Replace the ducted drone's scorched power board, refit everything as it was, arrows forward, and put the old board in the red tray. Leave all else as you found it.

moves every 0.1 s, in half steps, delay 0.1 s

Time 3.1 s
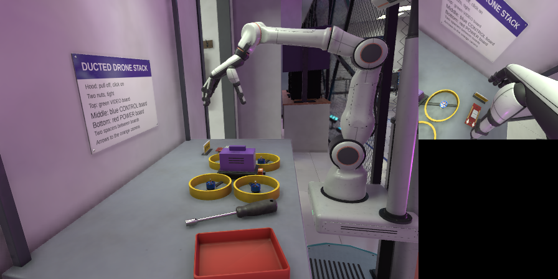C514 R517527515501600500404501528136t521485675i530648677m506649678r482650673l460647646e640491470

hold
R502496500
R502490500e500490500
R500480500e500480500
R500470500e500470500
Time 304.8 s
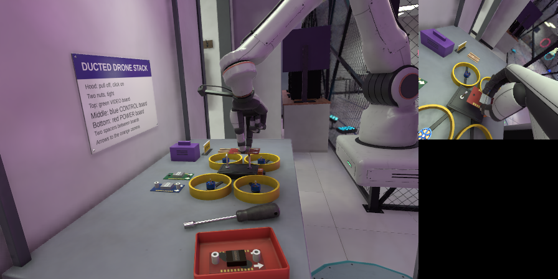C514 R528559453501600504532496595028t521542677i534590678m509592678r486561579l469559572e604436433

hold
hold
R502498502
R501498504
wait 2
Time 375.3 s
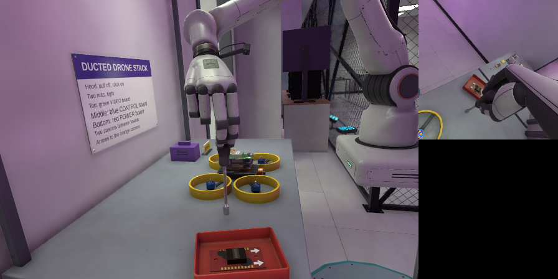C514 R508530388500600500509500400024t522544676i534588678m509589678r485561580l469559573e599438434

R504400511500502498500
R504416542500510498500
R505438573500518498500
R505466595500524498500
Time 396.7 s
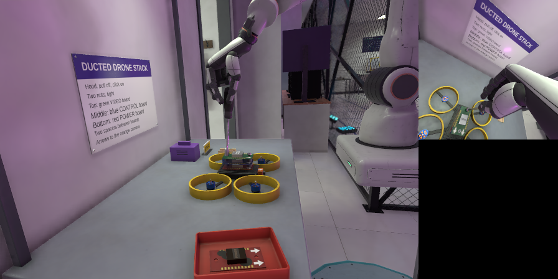C514 R514519458500600499414500551007t522551677i534573678m509585678r486557594l470555585e644428439

R500500500502552498500t500505500
R502500500500566498500t500505500
R502502500500580498500t500505500
R500502502500592498500t500501500
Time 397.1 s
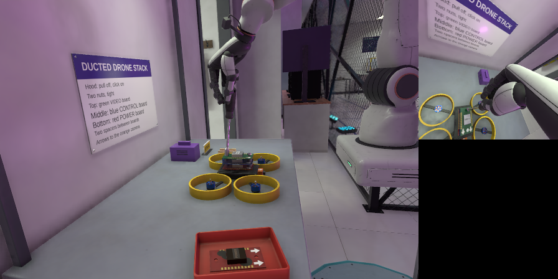C514 R514518458499600499449500586002t522557677i534573678m509586678r486557594l470555585e635428439

R500502500501598496500t500506498i499497499m500496499r500500498l500500498
R502504500499602496500t501512495i498494498m500493497r500500496l500500496
R502504498499602496500t501515494i498492497m499491496r500500496l501500496
R502504498499600496500r500500496l501501496
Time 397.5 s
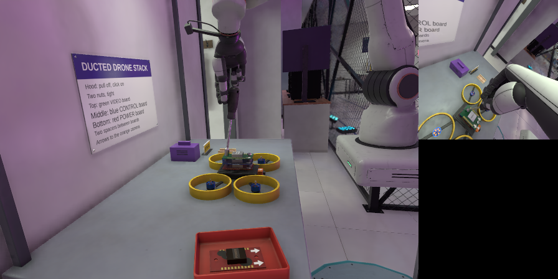C514 R513518458498600500522500598000t521562675i533573678m509581676r486557590l470555581e612432436

R502504500497602495500t502512496i498491497r500500496l501501496
R502504500496604497500m500497499r500500496
R502504500496600497500t502510496i498492497r500501496l500501497
R504504499496586497500t502503499i499495498m500501501r500501496l500501497
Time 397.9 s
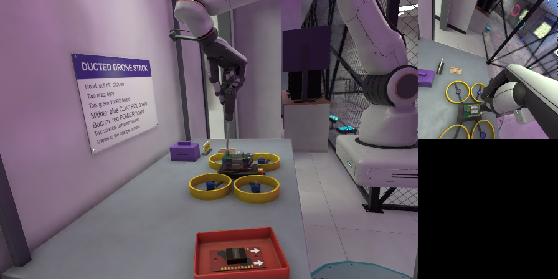C514 R513518458499600502584500555000t521563675i534573678m508578675r486557586l470557577e591442438

R504504501495566497500t501497501i500498500m500504502
R502502498494534499500t500493501i500503500m500507502r499500499
R502502498496504499500t500483501i502515502m501513502r499499503l500499502
R505502497498484500500t500475501i501524501m500518502r500499509l501498508
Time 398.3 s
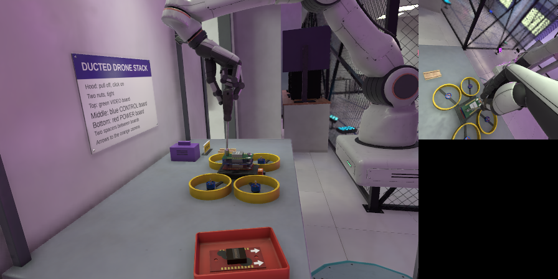C514 R513518458500600501596500528005t521555676i534577678m509584676r486557584l470557576e586446441

R503502496498474500500t500477501i501524500m500516502l501498508
R502498500498462500500t501487500i498514498m500510500
R504496503500446500500t501495500m500504500r500500503l500500502
R504498501500426502500i499502500m500501500l500500501
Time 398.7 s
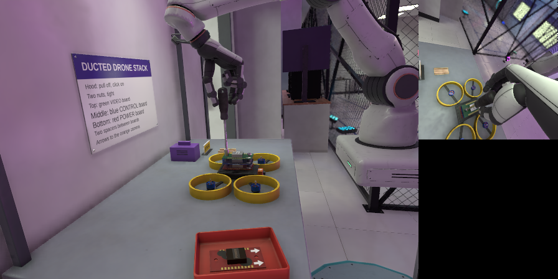C514 R513519458500600500584500554046t521533676i534600678m509601678r486557592l470555584e590443438

R504496499500406502500l500500501
R504494501502398502500
R502494500502396502500
R502496500502394502500r500501500
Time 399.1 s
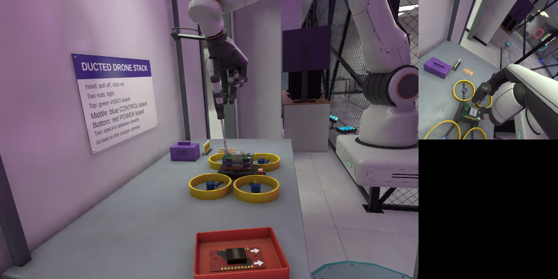C514 R513519458501600500526500597047t521532677i534601678m509601678r486556594l470555584e610433436

R504496501500396502500
R504496501500400502500
R504494503499398504500
R504494503499410504500
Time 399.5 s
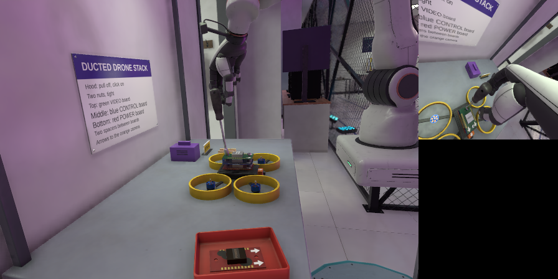C514 R513519458502600500450501586047t521532677i534601678m509601678r486557594l470555584e633428439

R504494503501426504500
R504496503499436504500
R504496503499442504500
R502496502499448504500
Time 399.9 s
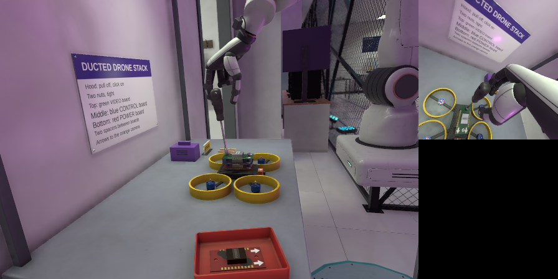C514 R514519457502600500414501551047t521532677i534601678m509601678r486557594l470555584e643428439

R502496502499454504500
R501498504497458504500
R501498504498458502500
R501498504500458502500
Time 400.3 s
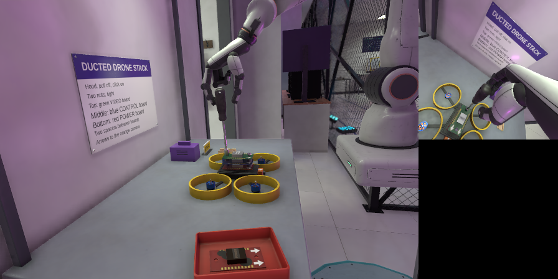C514 R514519457501600500402501519047t521532677i534601678m509601678r486557594l470555584e645428438

R501496504500458502500
R501498504498458502500
R501498504498458502500
R500498502498458502500
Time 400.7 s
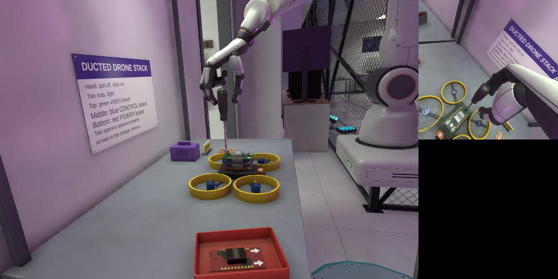C514 R514519458500600501401500487047t521532677i534601678m509601678r486557594l470555584e641428439

R500498502498456500500
R502498502498448500500
R502498502498442502500
R500498502498438502500
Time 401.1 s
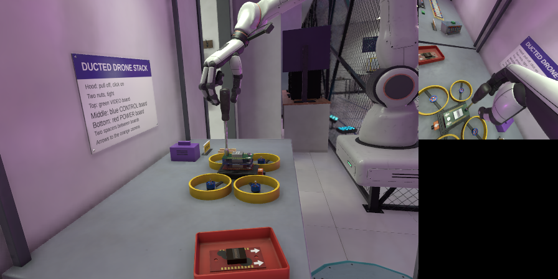C514 R514519458500600501413500451047t521532677i534601678m509601678r486557594l470555584e633428442

R500500502500432500500
R502500502500422498500
R502502502498414498500t500504500i500495500m500496500
R500502502498408498500t500505500i500494500m500495500
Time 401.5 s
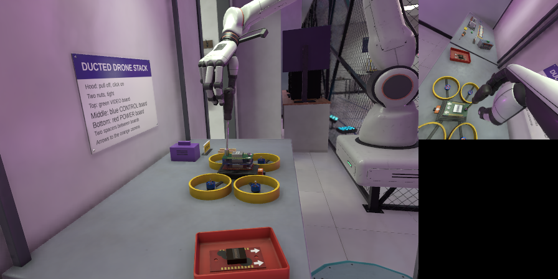C514 R514519458499600501454500411046t521533677i534600678m509600678r486557594l470555584e617431449

R500502502498408498500m500495500
R502500500499424496500i500498499m500498499
R502500500499442496500t500507499i499496499m500496499r499500497l500501497
R502500500499466496500t500504500i500495500m500495500r499500500l501500500
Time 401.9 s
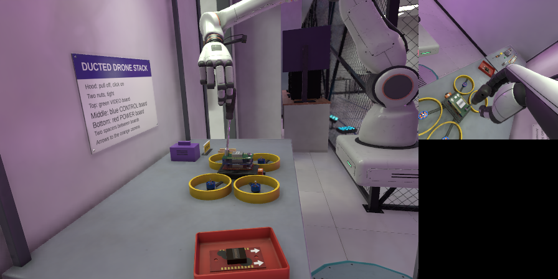C514 R514519458498600500510500401035t522538676i534594678m509595677r486557593l470555584e601438454

R502500500501482496500t500504500i500497500l500500501
Rt500502500i500496500m500496500r500500502
Rt500503500i500495500m500495500
Rt500503500i500496500
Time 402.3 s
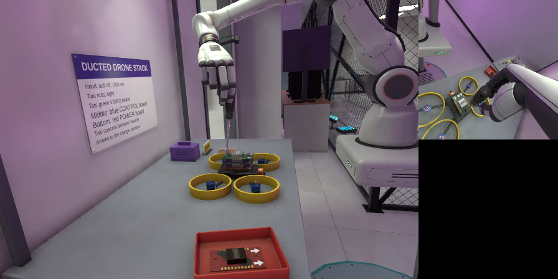C514 R514519458500600500518500402026t522542676i533589678m509590678r486557594l469555585e598440455

Rt500503500i500496500m500496500l501500500
Rt499503500i500496500m500495500
Rt499497500i500505500m500505500
Rt500490500i500513500m500512500
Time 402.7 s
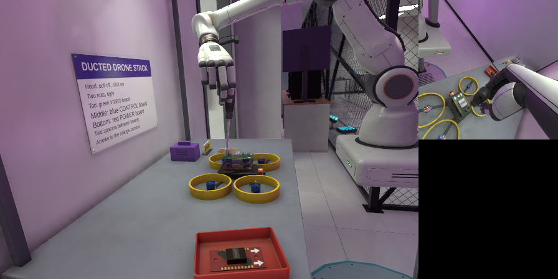C514 R514519458500600500518500402020t521544677i534586678m509585678r486557594l470555585e598440455

Rt500483500i500519499m500518500
Ri500515500m500514500
Rt500493500i500507500
hold
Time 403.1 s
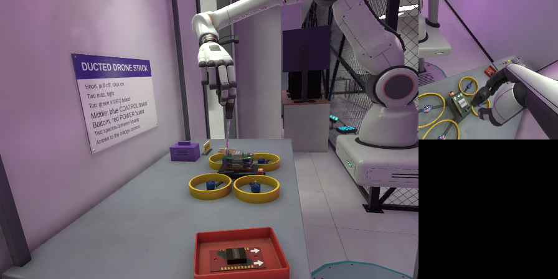C514 R514519458500600500518500402054t521529677i534605678m509603678r486557594l470555585e598440455

Rm500501500
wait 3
R507498504
R511498504
R513498505
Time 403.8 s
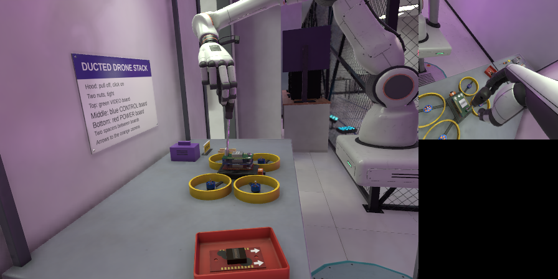C514 R515519459500600500518500402055t521529677i534605678m509604678r486557594l470555585e599439455

R515498507
R515498507
R515498507
R515498507
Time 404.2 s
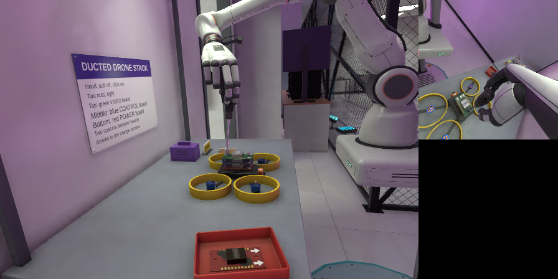C514 R517519460500600500518500402055t521529677i534605678m509604678r486557594l470555585e601438455

R513498505
hold
hold
Rt500503500i500498500m500498500
R504498501t500505500i500496500m500495500
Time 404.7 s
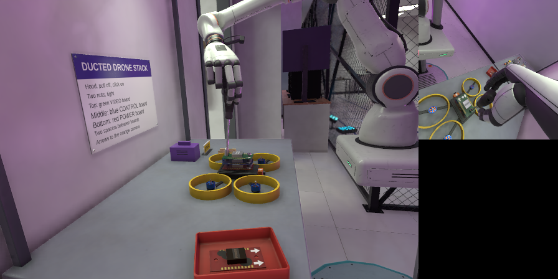C514 R519519460500600500518500402054t521529677i534604678m509604678r486557594l470555585e602438455

Rt500505500i500496500
Rt500504500i500496500m500495500
Rt500504500i500496500m500495500
Rt500504500i500496500m500495500
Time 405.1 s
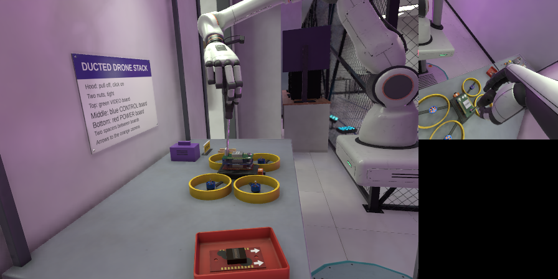C514 R519519461500600500518500402042t521535677i534599678m509597678r486557594l470555585e602438455

Rt500504500i500496500m500495500
Rt500504500i500496500m500495500
Rt500504500i500496500m500495500
Rt500504500i500496500m500495500
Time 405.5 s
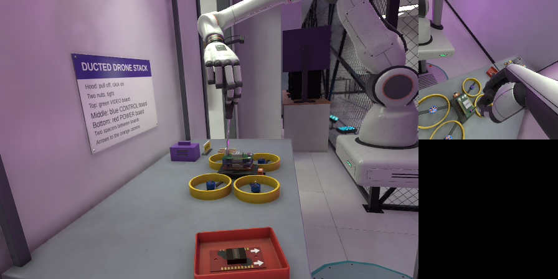C514 R519519461500600500518500402032t522540677i534594678m509591678r486557594l470555585e602438455

Rt500504500i500496500m500495500
Rt500504500i500496500m500495500
Rt500499500i500496500m500501500
Ri500495500
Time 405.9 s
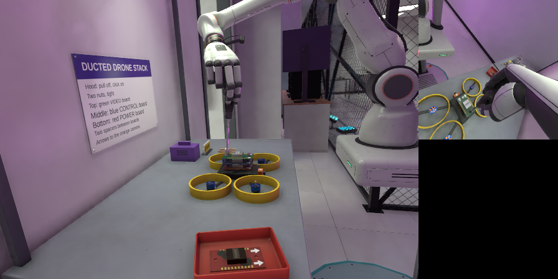C514 R519519461500600500518500402027t522541677i534589678m509588678r486557594l470555585e602438455

Rt500504499i500499500m500498499
Rt500510498i500499499m500495499r500500498l500500498
Rt501511498m500494499r500500496l501500496
Rt500508498i499498499m500496499r500500496
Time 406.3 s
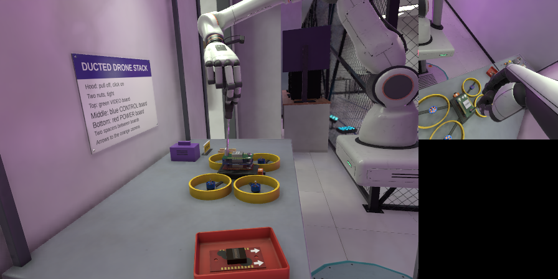C514 R519519461500600500518500402025t522542677i534589678m509588678r486557592l470556583e602438455

Rt500508498i499496499m500495498r500500496l501501496
Rt500510498m500494498r500500496l501501496
Rr500501496
R502498500t501512497i499495499m499494498r500501496l500501497
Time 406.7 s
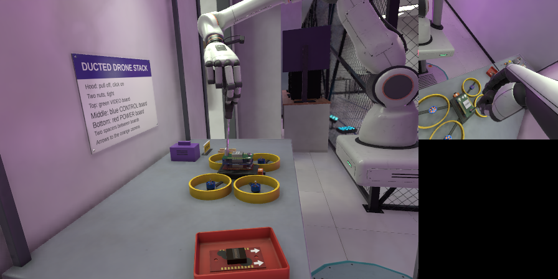C514 R519519461500600500518500402025t522542677i534589678m509588678r486557587l470557578e602438455

R498498498t501514496m499493497r500501496l500501497
R496498497i499494498m499492497r500501496l500501497
R495498495m500492497r500501496l500501497
R493498494
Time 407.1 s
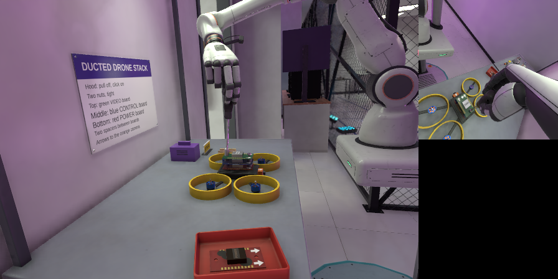C514 R518519460500600500518500402024t522543677i533589678m508587678r486558582l470558574e601438455

R491500494t501512497r499502498l500501498
R493500496
R493500496
R493500496t500514497r500502499
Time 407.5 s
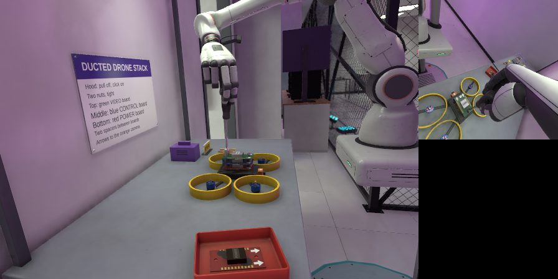C514 R515519459501600500518500402024t522543677i533589678m509587678r486560580l469559572e599439455

R493500494t501516496i499493498m500491496
R495500497t501518495i499492498m500490496
R498500498t501517495
hold
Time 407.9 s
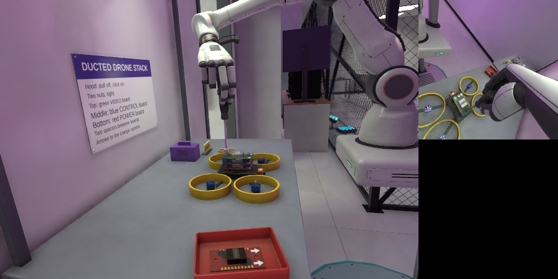C514 R514519458501600501518500402023t522544676i534589678m509588678r486561580l469559572e598440455

hold
hold
R502498500498520502500
R502498500498546502500
R505496503500570502500
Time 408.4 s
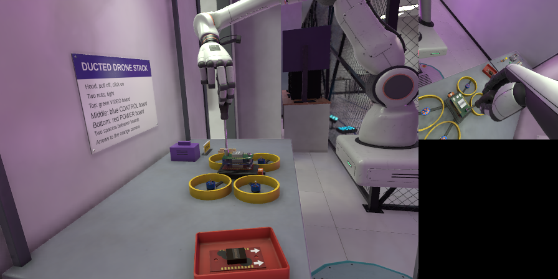C514 R514519458501600500502500400023t522544676i534589678m510588679r486561580l469559572e602438454

R504496501500588502500
R504496501500596502500
R504496501499596504500m499489495
R504496501501586504500
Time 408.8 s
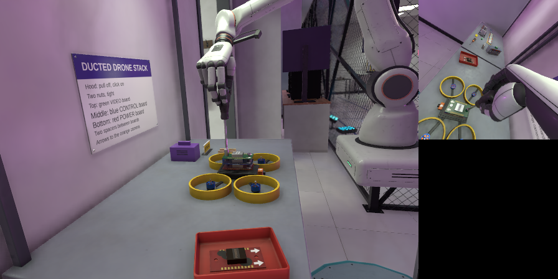C514 R514519458502600499438501421023t522544676i534589678m509588678r486561580l469559572e621430448

R504494501501576504500
R502494500501572504500
R502494500502564502500
R502494498502554502500
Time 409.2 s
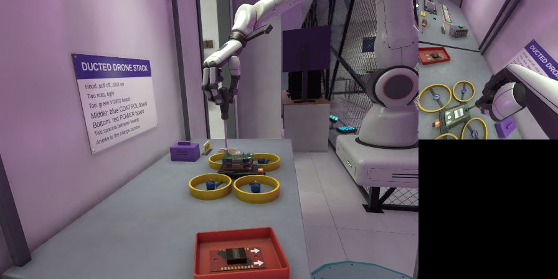C514 R514519458502600499407501464023t522544676i534589678m509588678r486561580l469559572e635428441

R502496500504548503500
R502496500504546503500
R502496500502546500500
R502496500502544500500
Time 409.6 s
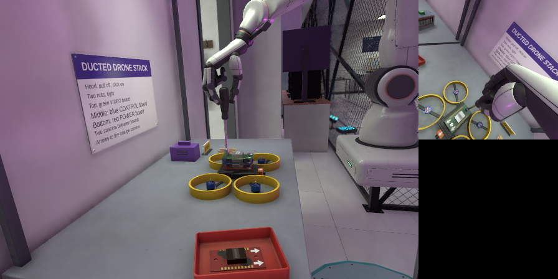C514 R514519458501600499400501499023t522544676i534589678m509588678r486561580l469559572e643428439

R500496500502542500500
R500496498502542500500
R500496500502542500500
R502498500502544500500
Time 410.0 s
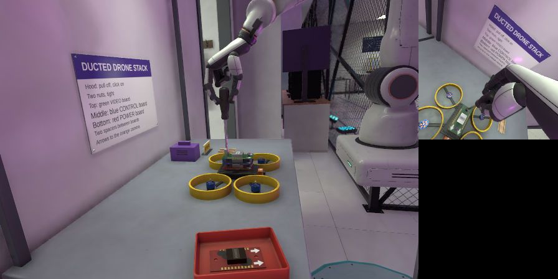C514 R514519458500600499405500530023t522544676i534589678m509588678r486561580l469559572e645428438

R502498500502548498500
R502498500502548498500
R500498500502550498500
R500498500500560498500
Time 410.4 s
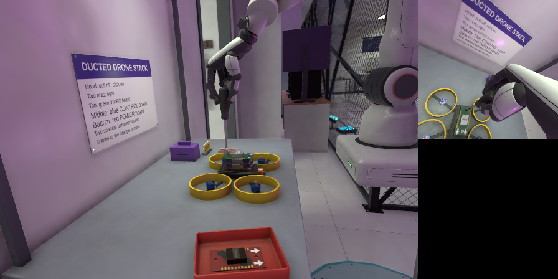C514 R514519458499600499422500563023t522544676i534589678m509588678r486561580l469559572e643428439

R500500500500574498500
R502500500501586496500
R502502500501594496500
R500502500501600496500
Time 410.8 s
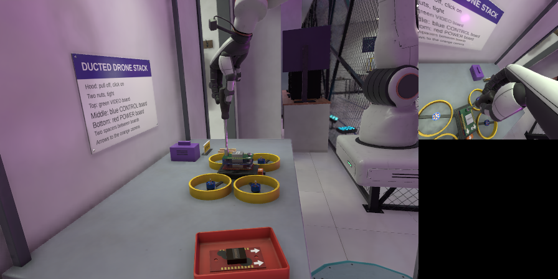C514 R514518458498600499473500596023t522544676i534589678m509588678r486561580l469559572e628428438

R500502498499602494500t501516496m499488495
R502504498499604494500
R502504500499602496500
R504504501497602495500
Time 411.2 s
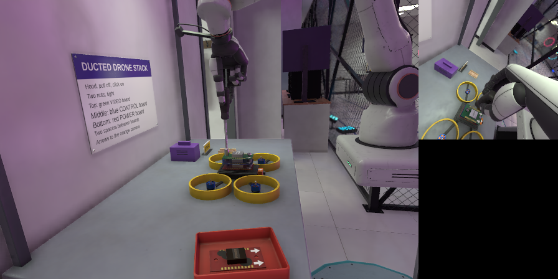C514 R513518458498600501548500588023t522543677i534588678m509587678r486561580l469559572e604435436

R504504501497604495500
R502504500497598495500
R502504500495576497500
R504504501494550499500t501511498i499495499m500492497
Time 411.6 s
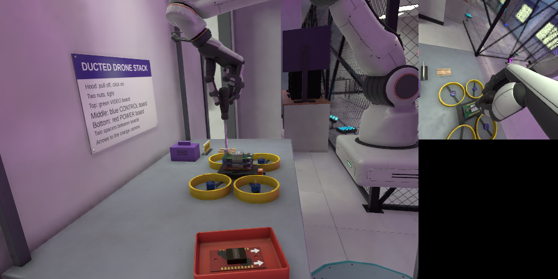C514 R513518458499600502593500536023t522543677i534588678m509587678r486561580l469559572e587445440

R504504499496518499500t500503500i500499500m500498500
R505504497496494497500t500499500i500501500m500501500
R505504497496480497500t500499500i500502500m500502500
R502504498498470500500t500498500i500502500
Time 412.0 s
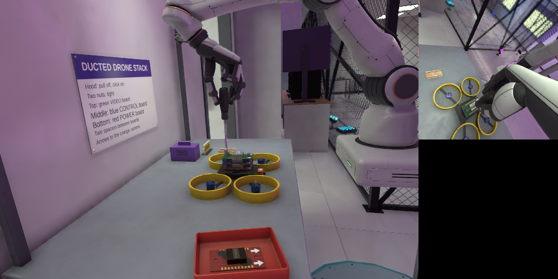C514 R514518458500600501594500535027t522541677i534590678m509588679r486561580l469559572e587445440

R502500498498454500500t500498500i500503500m500503500
R504498499500436500500t500493500i500507500m500509500r500499502l500499502
R504496499500416500500t499491499i500509500m500512499r500500505l501496504
R504496499500402500500t499494499m500509499r500498505l501497507
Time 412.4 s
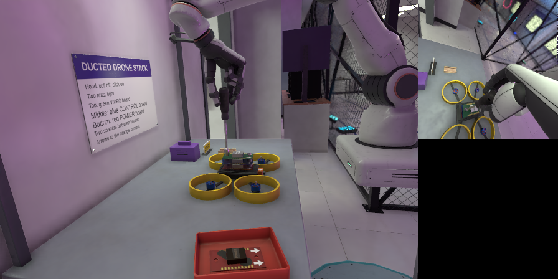C514 R513519458500600500569500573041t522535677i534597678m509597678r486560582l469557574e596439437

R504496499500394502500t500497500r500497509l501499504
R504496501502396502500l501500503
R504496501502394502500r499501505l501500502
R504494501499398504500r500500503l500500502
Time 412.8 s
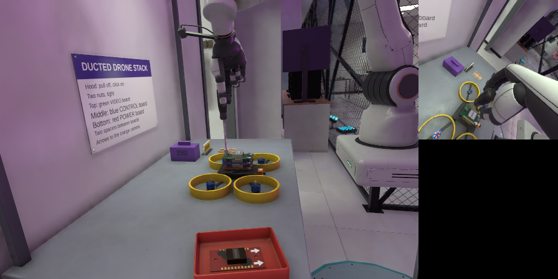C514 R513519458501600500496500600047t521532677i534600678m509601678r486558590l470556579e618430437

R504494501499398504500m500499500r500500503l500500502
R506494501499402504500l500500502
R504496501501416504500r500499502l501500502
R504496503499434504500l501500503
